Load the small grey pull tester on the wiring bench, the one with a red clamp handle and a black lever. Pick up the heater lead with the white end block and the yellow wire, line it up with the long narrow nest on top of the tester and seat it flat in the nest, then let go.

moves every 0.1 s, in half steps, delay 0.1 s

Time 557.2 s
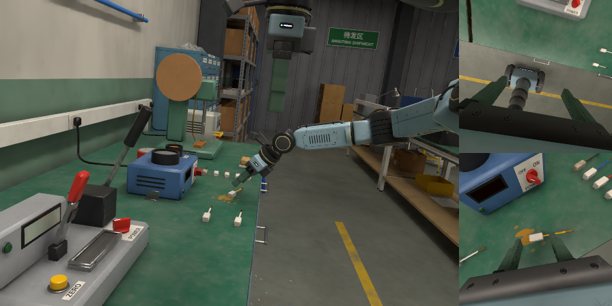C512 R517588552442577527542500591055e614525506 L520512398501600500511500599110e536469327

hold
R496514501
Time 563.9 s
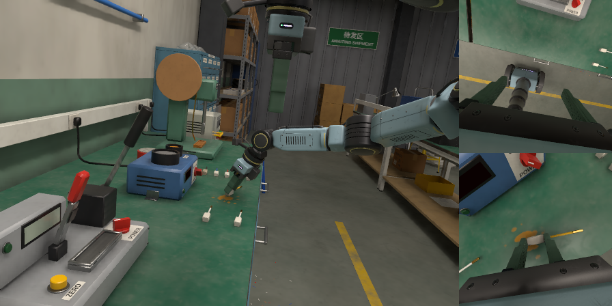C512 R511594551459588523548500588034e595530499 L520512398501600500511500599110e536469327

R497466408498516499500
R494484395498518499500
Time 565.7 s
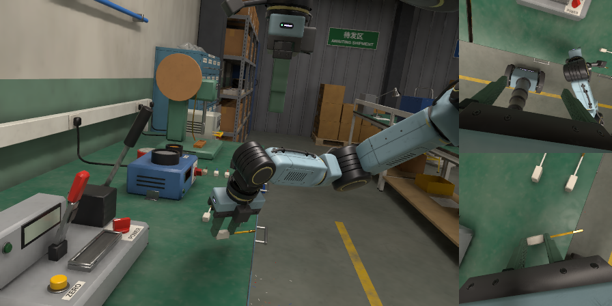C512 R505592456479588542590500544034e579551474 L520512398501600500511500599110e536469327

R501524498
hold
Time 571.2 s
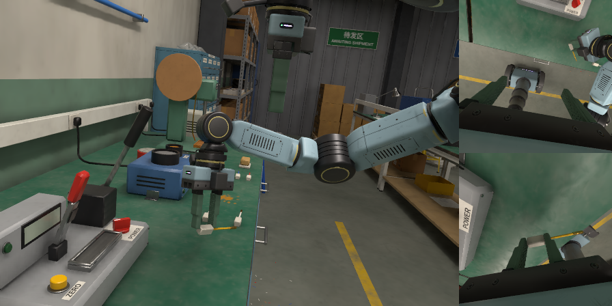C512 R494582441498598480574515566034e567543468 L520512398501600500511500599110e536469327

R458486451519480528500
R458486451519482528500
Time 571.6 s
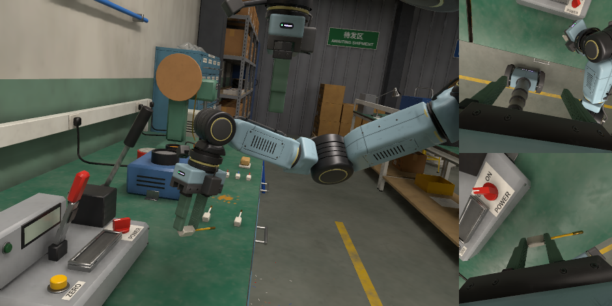C512 R485579431480598493560518578034e563543463 L520512398501600500511500599110e536469327

R458486451520480526500
R459486453519482528500
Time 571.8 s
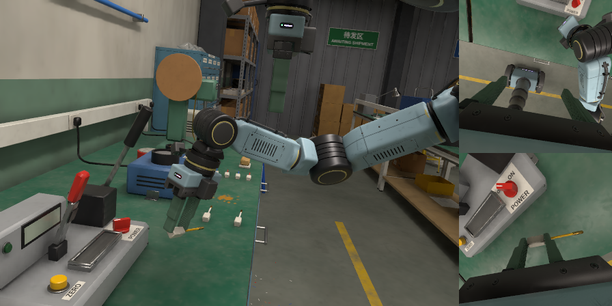C512 R480578425471596497552518583034e561542460 L520512398501600500511500599110e536469327

R459488453517482528500
R457488453517482528500
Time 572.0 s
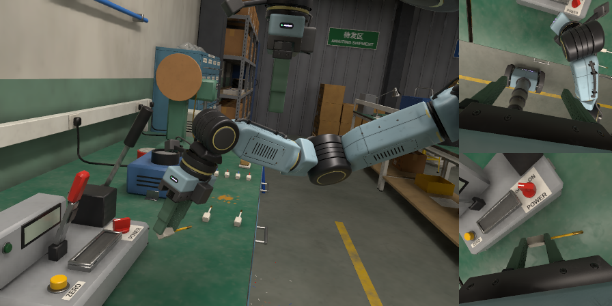C512 R475576420461592502544517588034e560542457 L520512398501600500511500599110e536469327

R455490454519482528500
R453492454519480528500e485490473
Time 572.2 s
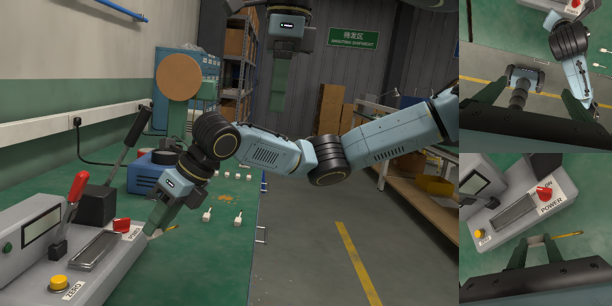C512 R471575415452587505537515592034e558542454 L520512398501600500511500599110e536469327

R452492457517480528500
R449494461517482528500
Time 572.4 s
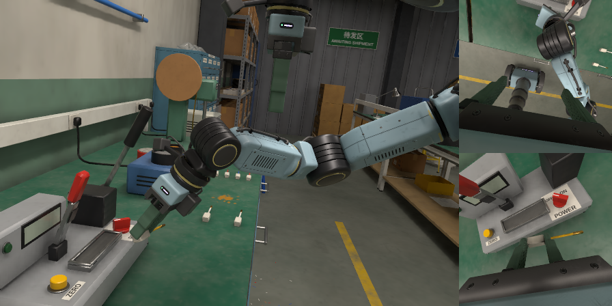C512 R465574410442581508528511595034e557541451 L520512398501600500511500599110e536469327

R448502465518482526500
R448502469516484523500
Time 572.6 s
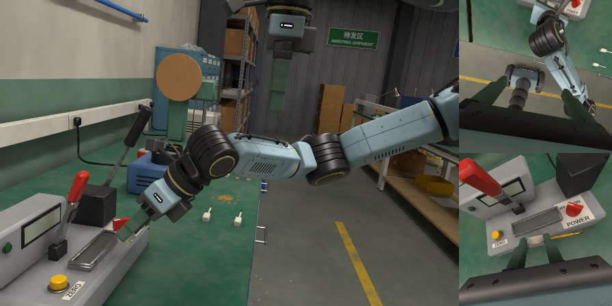C512 R460573406434575508521507598034e555540447 L520512398501600500511500599110e536469327

R455504475512488518500
R469504485506494510500
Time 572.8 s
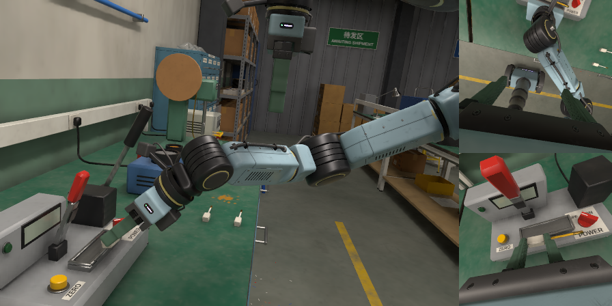C512 R454573402427568509514502599034e554539443 L520512398501600500511500599110e536469327

R485502494501498504500
R494500498
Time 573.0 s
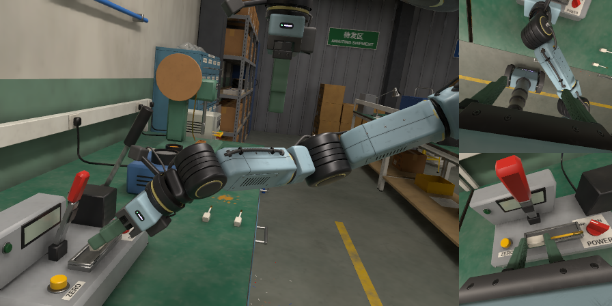C512 R450574400424565509511500599034e553538440 L520512398501600500511500599110e536469327

hold
hold
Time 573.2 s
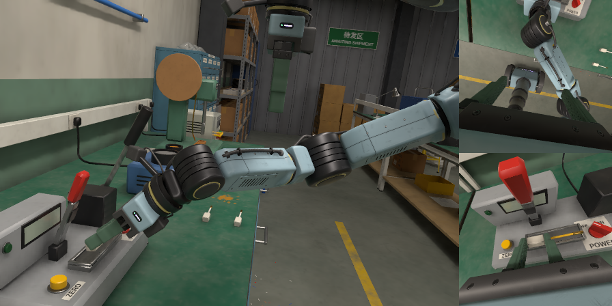C512 R450574400424564508511500599034e553538439 L520512398501600500511500599110e536469327

hold
R495504503500500506500
R491508504503500513500
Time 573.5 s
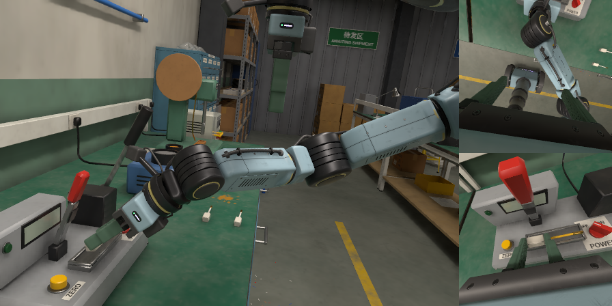C512 R450574400424564508511501599034e553538439 L520512398501600500511500599110e536469327

R488514505503500518500
R489516501503500519500
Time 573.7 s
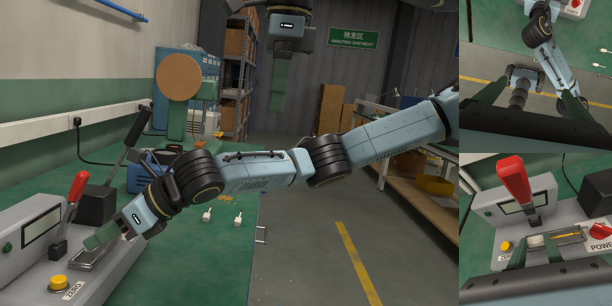C512 R449575401421561509511500599034e554539439 L520512398501600500511500599110e536469327

R494514500501500517500
R498510499501500511500
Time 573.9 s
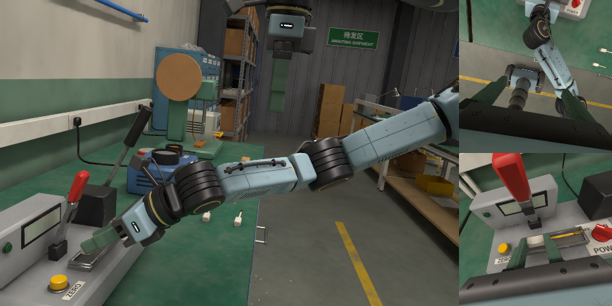C512 R447576401417555509511500599034e555541439 L520512398501600500511500599110e536469327

R500512500
R498512499499500502500
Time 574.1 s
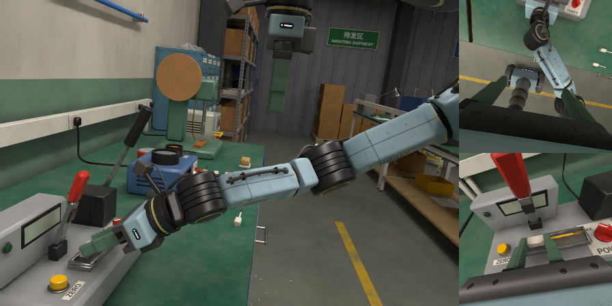C512 R447578401414551510511500599034e556543439 L520512398501600500511500599110e536469327

R500508500
hold
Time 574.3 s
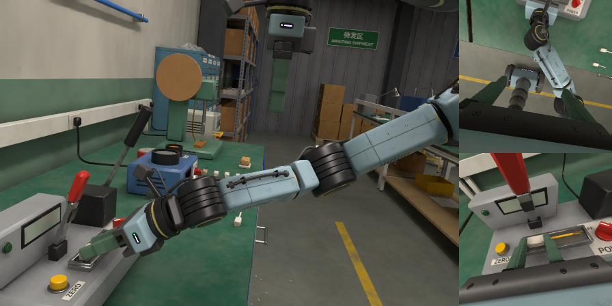C512 R447579401414550510511500599034e556543438 L520512398501600500511500599110e536469327

hold
hold
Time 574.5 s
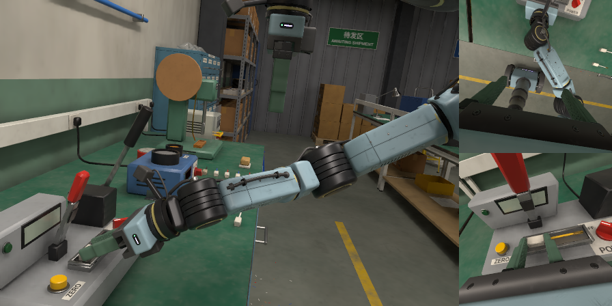C512 R447579401414550509511500599034e556544438 L520512398501600500511500599110e536469327

R500502500500500500512
hold
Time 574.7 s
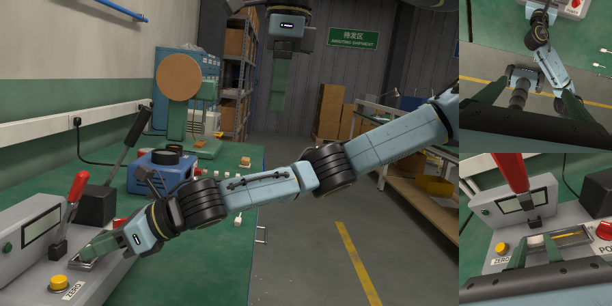C512 R447579401414550510511500599034e556544438 L520512398501600500511500599110e536469327

hold
hold
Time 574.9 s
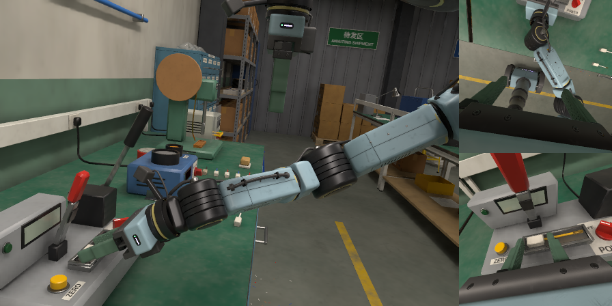C512 R447579401414550510511500599046e556544438 L520512398501600500511500599110e536469327

R500498500
R513490499
R528482497e506504529
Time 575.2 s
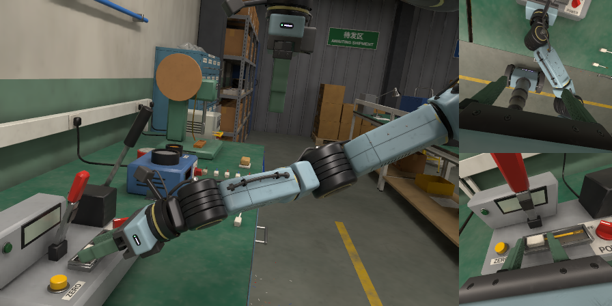C512 R447579401414550510511500599046e556544439 L520512398501600500511500599110e536469327

R549476501e514510546
R566474508e523516558
